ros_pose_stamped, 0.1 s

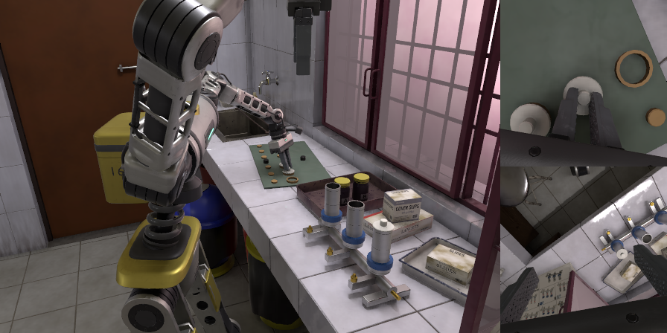R 303 -157 1396, 0 0 -100, 0 100 0, 110. L 297 624 864, 26 -14 -95, -48 -88 0, 15. Base. Camera 267 -850 1506, -7 91 -40, 100 6 -4
right_pose: {position: {x: 0.3034, y: -0.1573, z: 1.3958}, orientation: {x: 0.000, y: -1.000, z: 0.000, w: 0.000}}
right_gripper: {position: 0.1100}
left_pose: {position: {x: 0.2972, y: 0.6240, z: 0.8637}, orientation: {x: 0.958, y: -0.246, z: 0.146, w: 0.035}}
left_gripper: {position: 0.0146}
base: {forward: 0.0000, left: 0.0000, turn_left: 0.000}

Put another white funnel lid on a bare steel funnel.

left_pose: {position: {x: 0.2972, y: 0.6240, z: 0.8847}, orientation: {x: 0.958, y: -0.246, z: 0.146, w: 0.035}}
left_gripper: {position: 0.0098}
